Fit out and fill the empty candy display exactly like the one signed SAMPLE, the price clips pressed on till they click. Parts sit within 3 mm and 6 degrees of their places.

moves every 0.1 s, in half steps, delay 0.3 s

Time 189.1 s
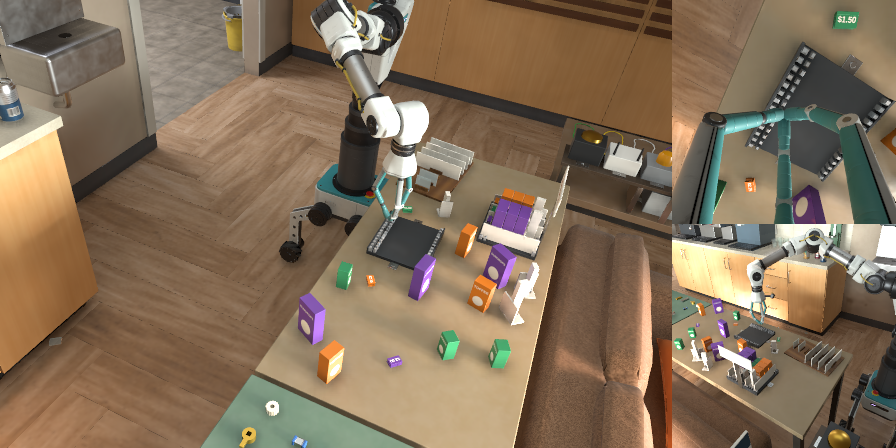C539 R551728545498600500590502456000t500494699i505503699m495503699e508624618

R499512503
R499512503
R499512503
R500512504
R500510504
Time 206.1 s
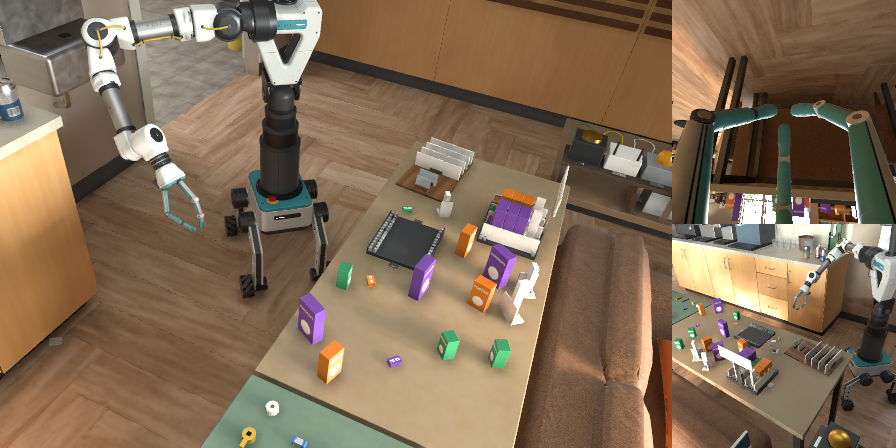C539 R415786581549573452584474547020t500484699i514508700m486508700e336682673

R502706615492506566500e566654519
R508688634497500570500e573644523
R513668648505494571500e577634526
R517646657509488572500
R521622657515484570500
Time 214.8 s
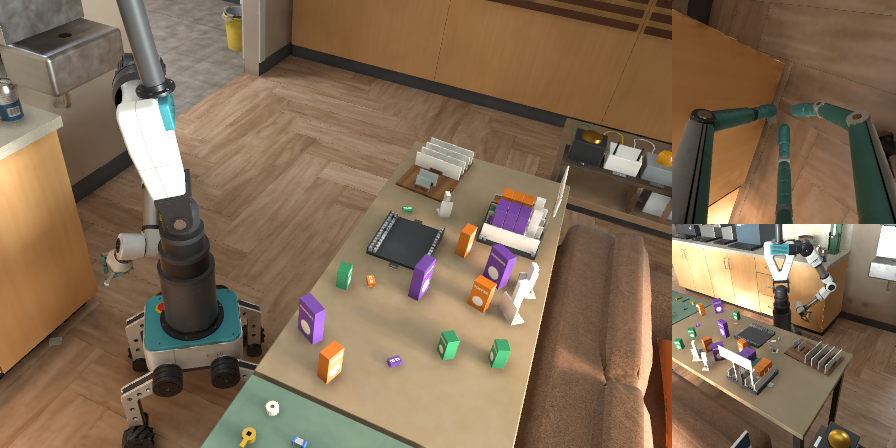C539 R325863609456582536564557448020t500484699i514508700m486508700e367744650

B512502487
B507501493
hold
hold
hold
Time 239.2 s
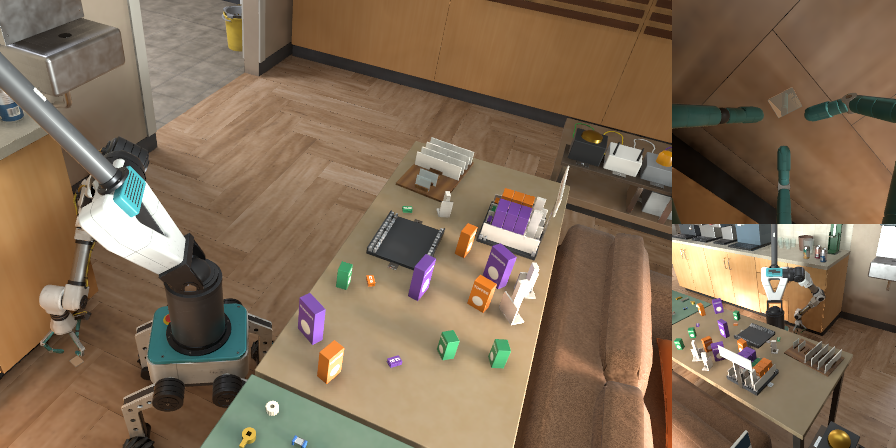C539 R291933578500600501487501401041t500473668i523513669m476514675e321791631

hold
Rm498501499
hold
hold
hold
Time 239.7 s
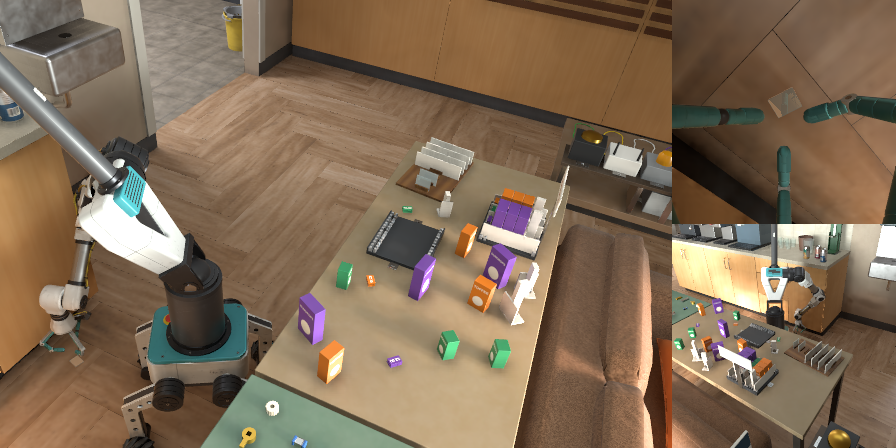C539 R291933578500600501487501401047t500470668i526515668m474515667e321791631

hold
R501496498
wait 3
R502506501
R502518501500502500500
R503538500
R503554500498504499500
R504566498
R503568500
R503560500499502502500
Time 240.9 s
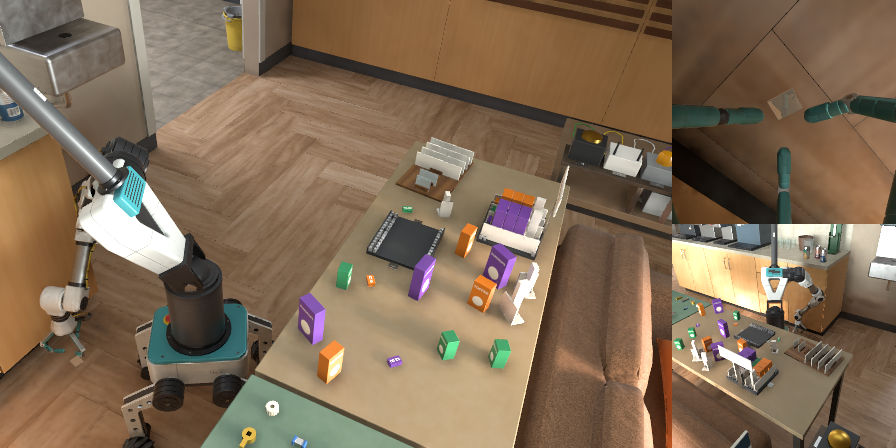C539 R292936578500600501486501401047t500470668i526515668m474515667e322794628

R503546500
hold
hold
R500502500
hold
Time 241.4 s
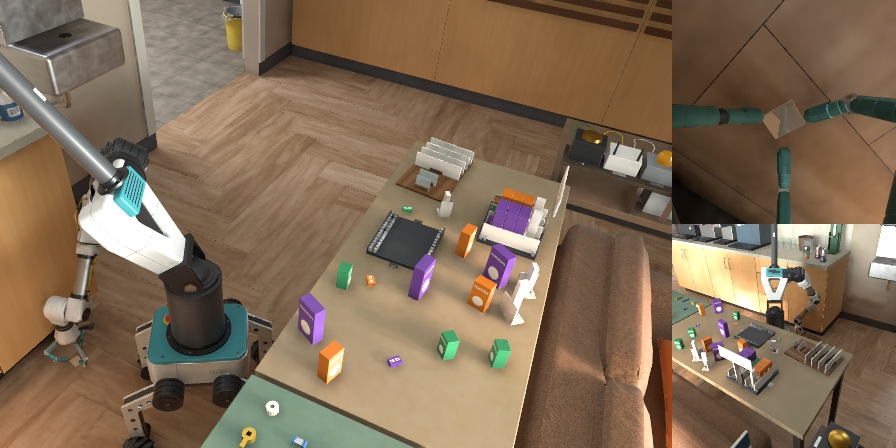C539 R292948578500600499485500401047t500470668i526515668m474515667e324799620

hold
hold
R502504501
R502512501503502500500
R502516501
R500514500
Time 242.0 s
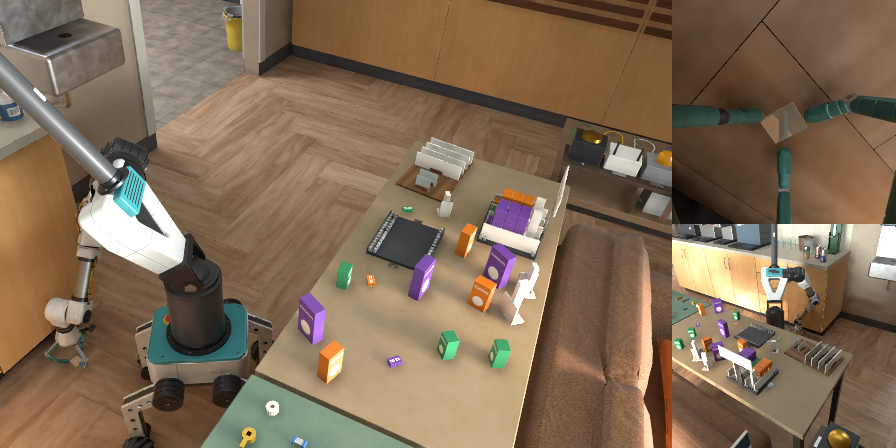C539 R292949578500600499484499401047t500470668i526515668m474515667e324800619

R500508500500500500500
hold
hold
Rt500502501i498499500m502499500
R500502500t500504501i496498500m504498500
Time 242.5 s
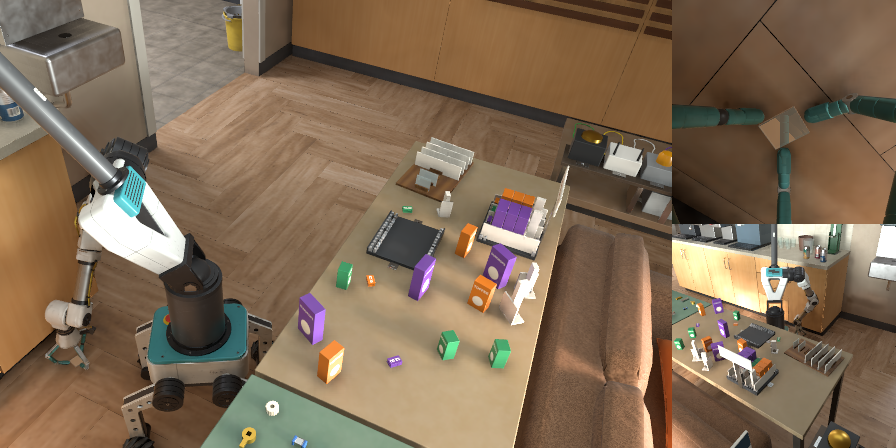C539 R292952578500600500483501401046t500471667i526515667m474515667e325802616

hold
Rt500504501i496498501m504497501
Rt500504501i496498501m504497501
Ri496497500m504497500
Rt500505500i499500500m501500500
Rt500502499i498499498m503498498
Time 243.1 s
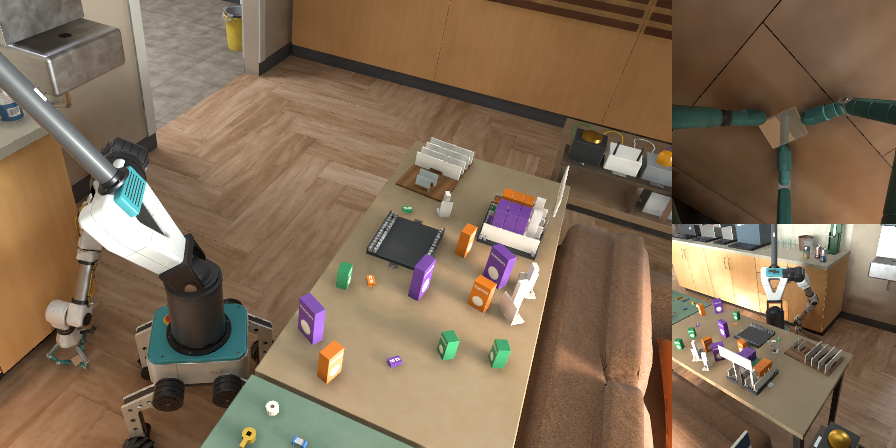C539 R292952579500600501483501401038t500474667i522513668m479512668e325802616

Rt500504498i495497497m505497497
hold
R501500496i496498499
R501492496
R500484497
R500478497e489488515
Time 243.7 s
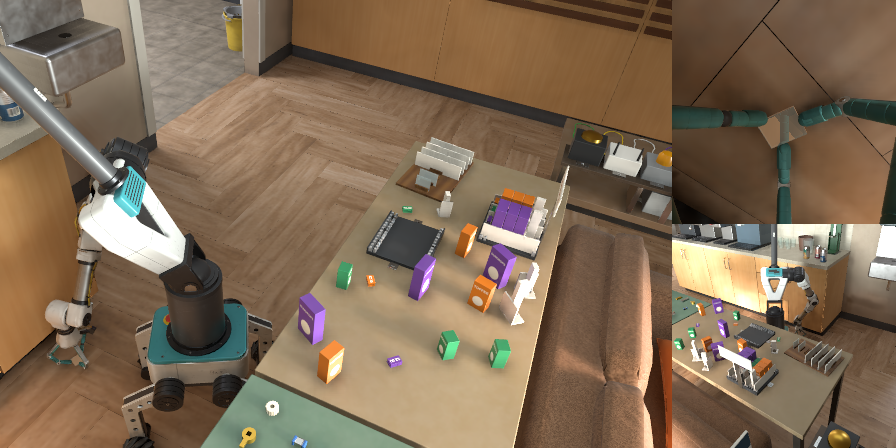C539 R292952579500600501484501401035t500475666i520511666m480512667e325802616

R500472500t500502500i499499500m503497499e489486519
R500472500
R502472501
R502472501t500504499i498499499m502496499
R500472500
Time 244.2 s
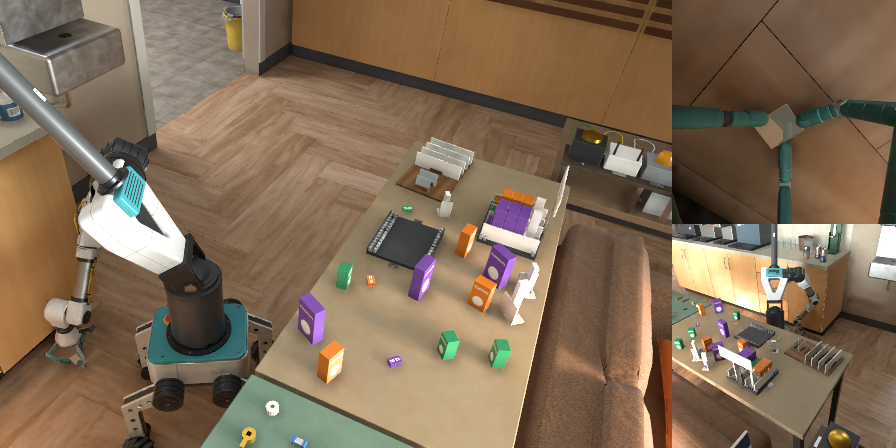C539 R292949578500600500484500401032t500475667i518510666m482512667e324800619

R500478500
hold
hold
hold
hold
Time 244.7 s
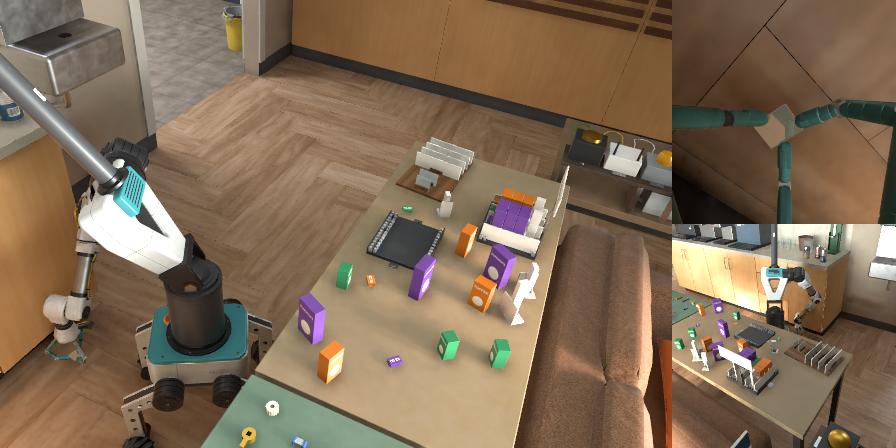C539 R292945578500600500484500401032t500475667i517510666m481512667e323797623

R503488500
R506476499
R507464498
R507456498
R508448496
R508442496
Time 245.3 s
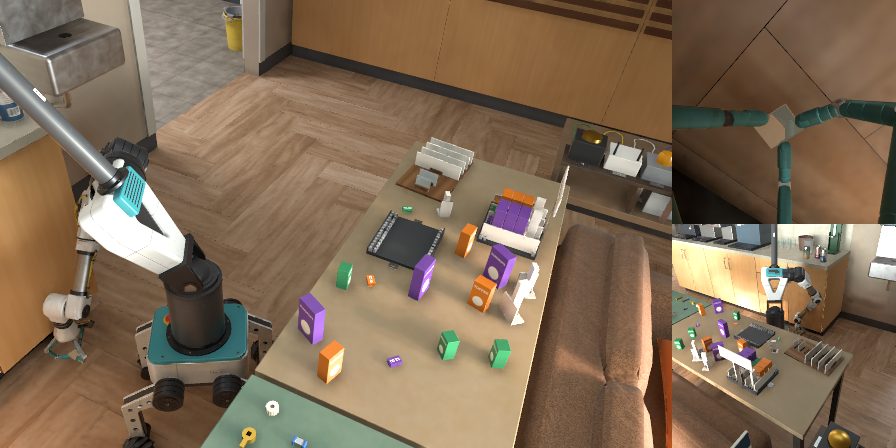C539 R292942578500600500484500401032t500475667i517510666m481512667e323796625

R510440497
R508444496
R507460498
hold
hold
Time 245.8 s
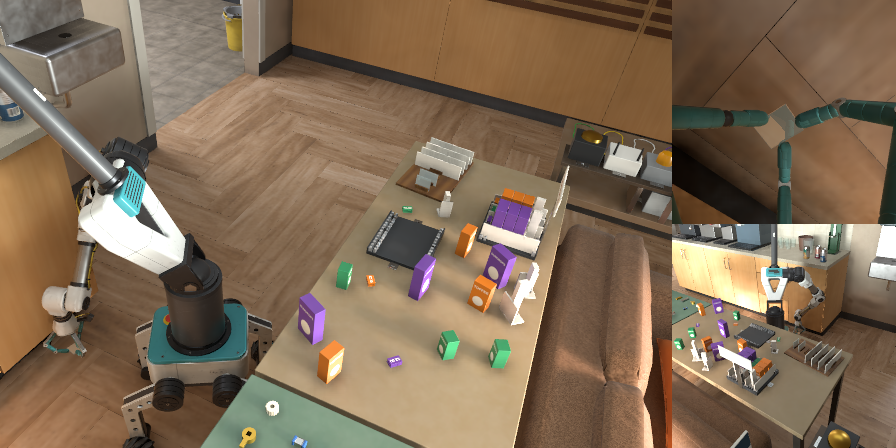C539 R294932577500600500484500401032t500475667i517510666m481512667e323791632

hold
Rt500505498m503495499
hold
hold
B497496502
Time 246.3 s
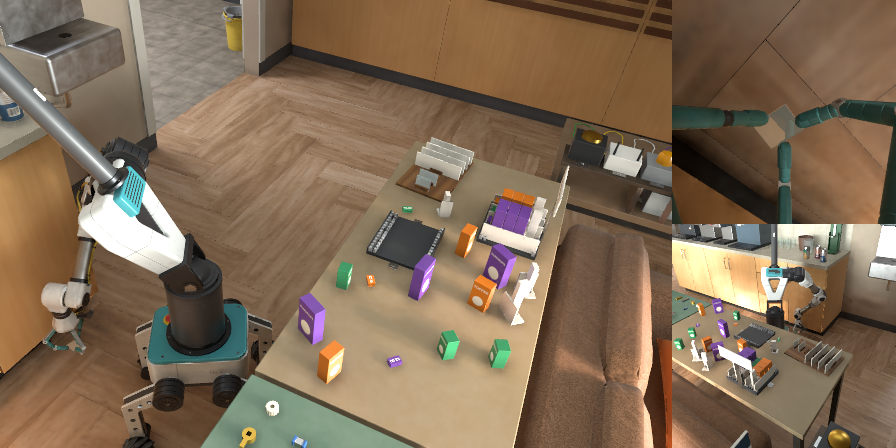C539 R294929577500600500484500401032t500476667i517510666m481512667e323790634

B492489507
B485480513
Rt500504498i499499500m504495497 B479472517
B474464521
B470458526
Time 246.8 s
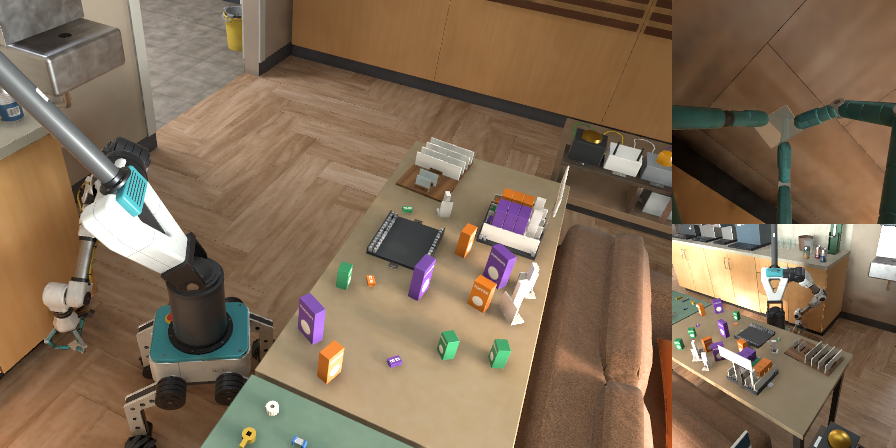C539 R296929579500600500485500401031t500476667i516509665m480512668e324790636

B466453530
B462449532
B460445534
B459442535
B458441536
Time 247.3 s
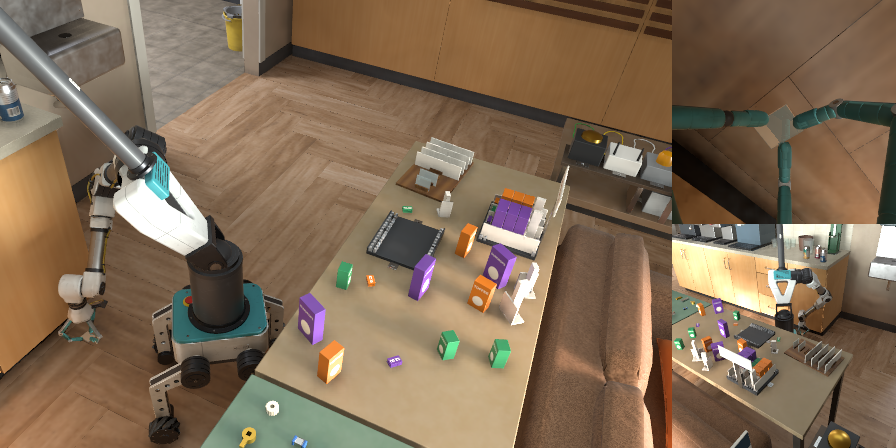C539 R306929591500600500495500400030t500476667i515508665m481512668e328790651

B458442535
B459444535
B461447533
B464451531
B468456527
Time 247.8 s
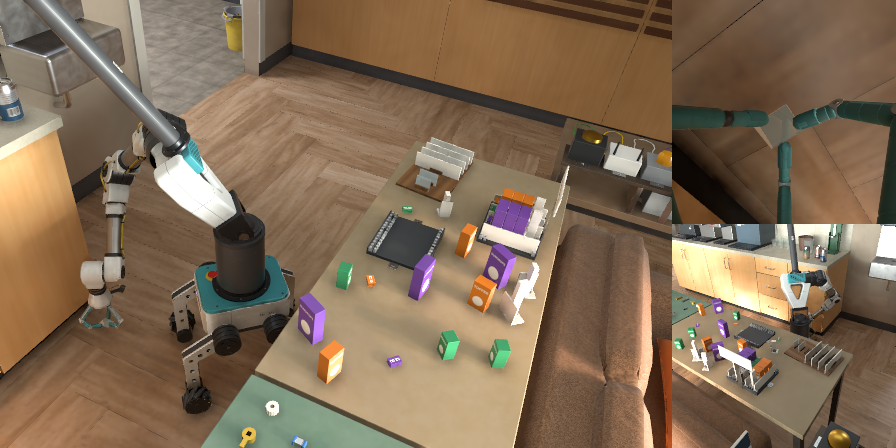C539 R317929609500600500508500400030t500476667i515508665m481512668e331790671

B472461523
B477468519
B483476515
B489485510
B494493505
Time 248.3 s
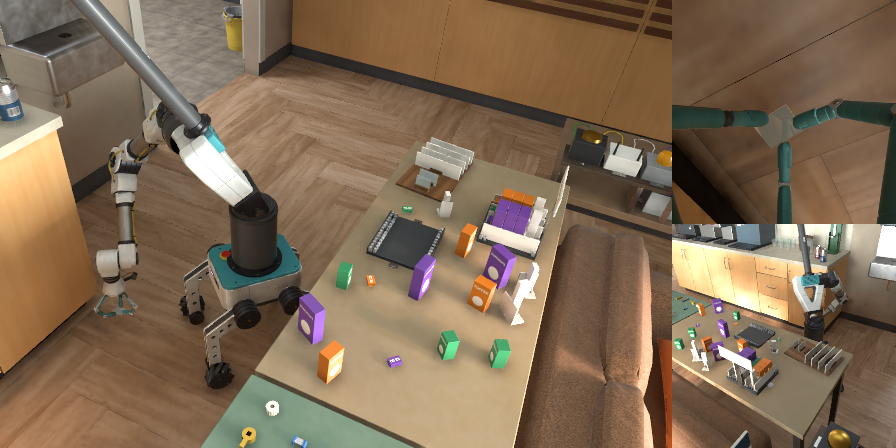C539 R324929623500600500517500401030t500476667i515508665m481512668e332790686

B497498504
B495499508
B490498516
B484496525
B479494533
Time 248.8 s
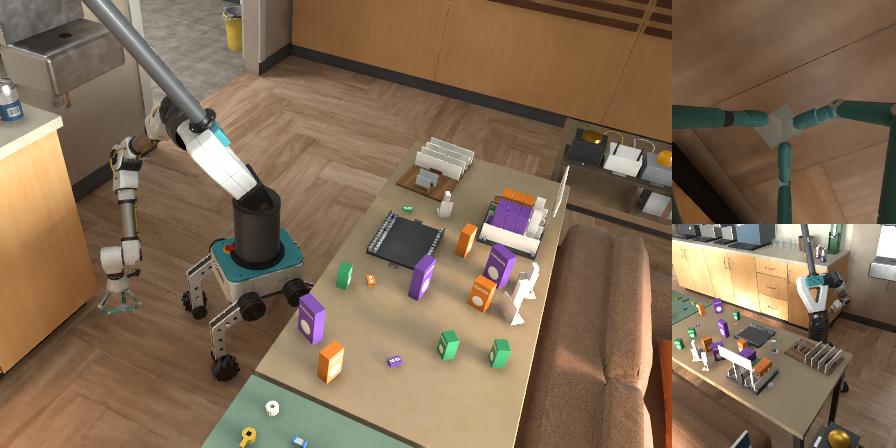C539 R325929625500600500519500402030t500476667i515508665m481512668e332790689

B474493541
B470492548
B466491554
B462489560
B459488566
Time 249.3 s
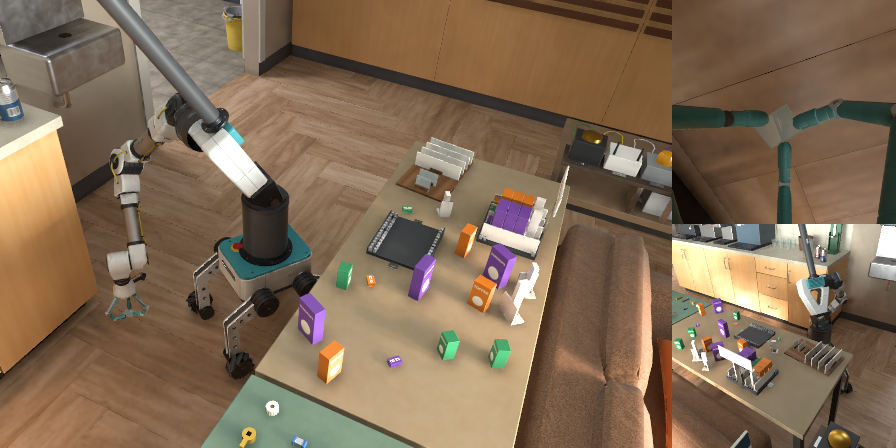C539 R336929617500600500532500405030t500476667i515508665m481512668e334790680

B456487571
B453486575
B451485579
B449485582
B448484585
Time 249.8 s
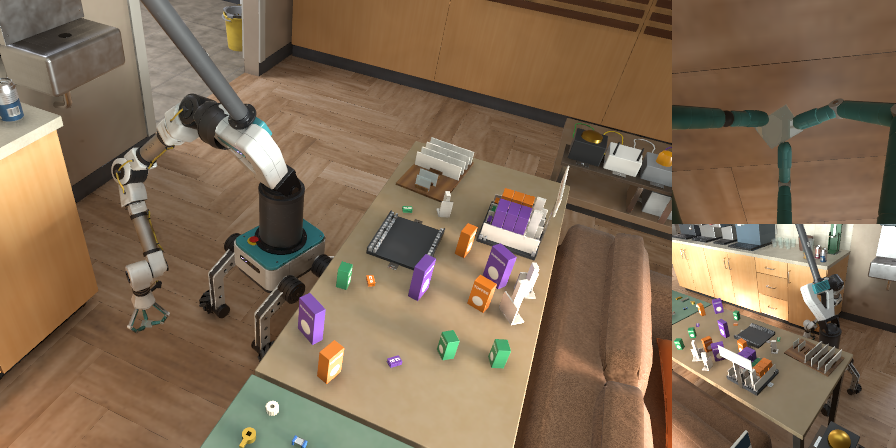C539 R358929605500600500554500416030t500476667i515508665m481512668e342790666

B446483587
B446483588
B445483588
B446483587
B447484586
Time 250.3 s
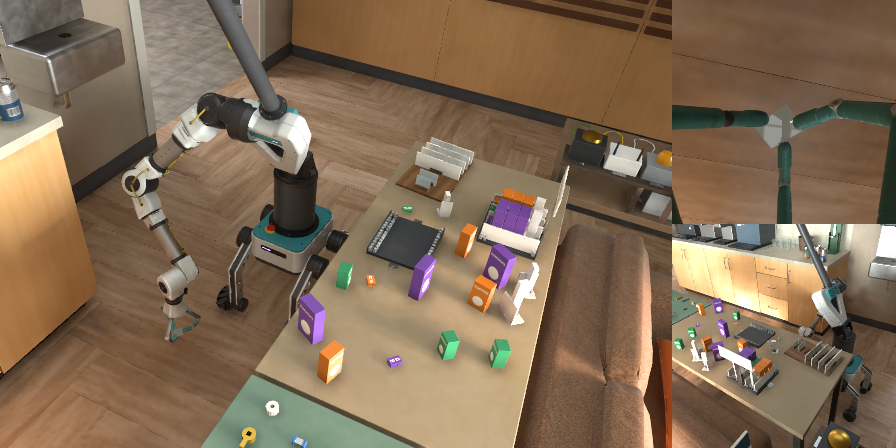C539 R390929598500600500577500436030t500476667i515508665m481512668e356790651

B448484584
B449485582
B451485579
B454486574
Rt500503499m504494497 B457487569
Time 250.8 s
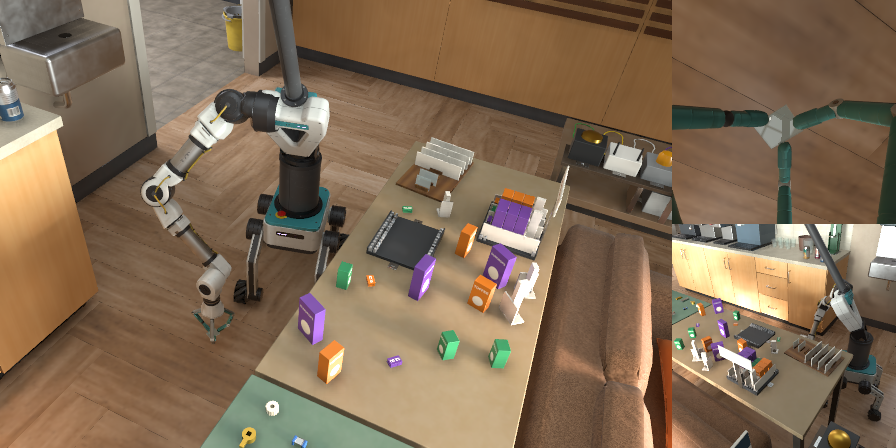C539 R423929601500600500593500462030t500476667i515508665m481512668e374790642

B460489564
B464490559
B468491552
B472492545
B476494538
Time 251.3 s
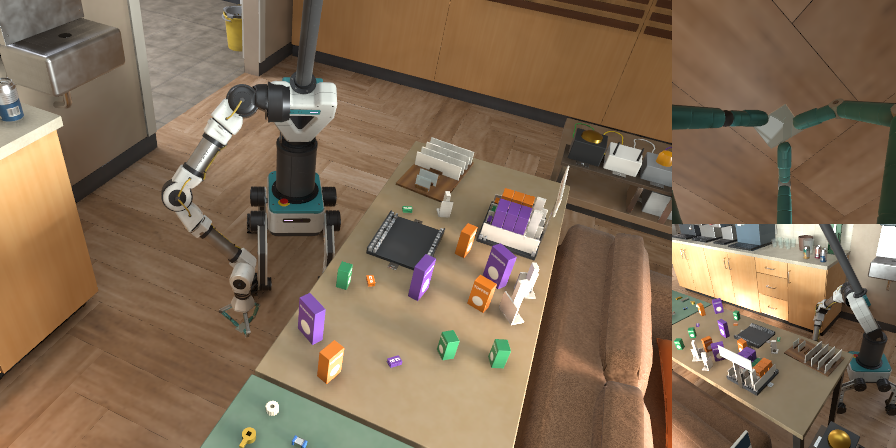C539 R447929610500600500599500486030t500475667i515508665m481512667e390790638

B481495531
B485496523
B490498515
B495499507
hold
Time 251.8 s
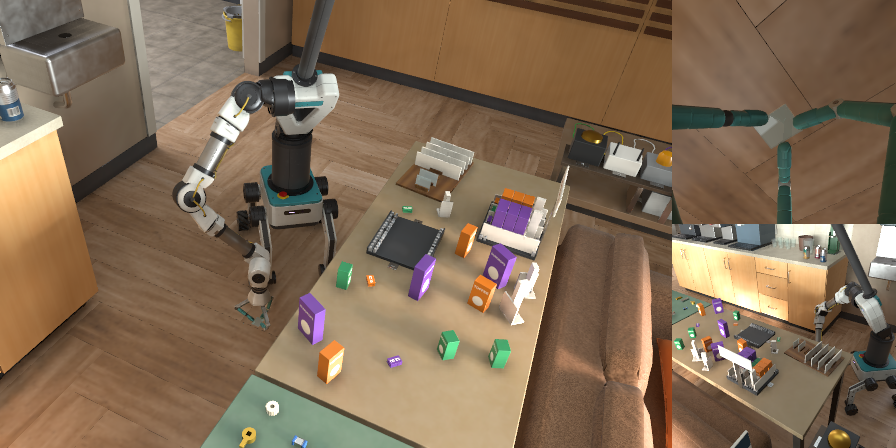C539 R458929618500600500600500499030t500475667i515508665m481512667e398790637

hold
hold
R500494500
R501488496e501498510
R501476493e501492521
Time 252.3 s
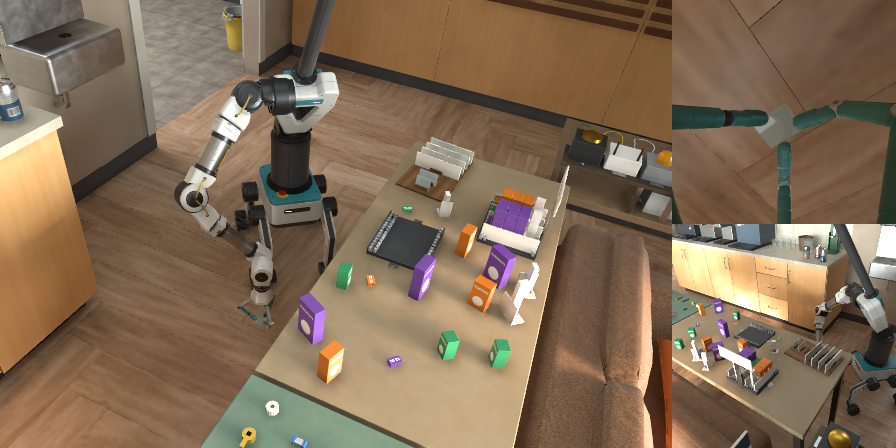C539 R459929619500600500600500500030t500475667i515508665m481512667e399790638

R503460492497500500500e501482530
R501446493e501468535
R503436494497500500500e501458535
R501428496e501452535
R501428499e501448533
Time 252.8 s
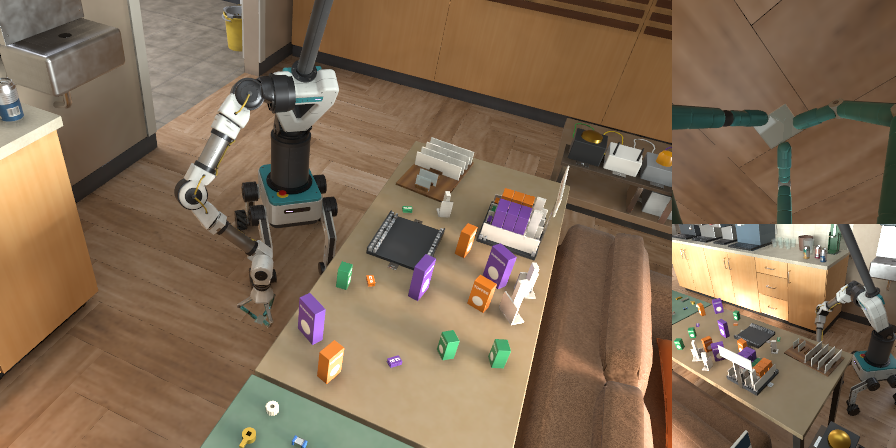C539 R460925617500600500600500500030t500475667i515508665m481512667e398788641

R500432500t500505498e504448530
R500438500e510448527
R500440500e512448527
R500438500e512446527
R499436501e511446526
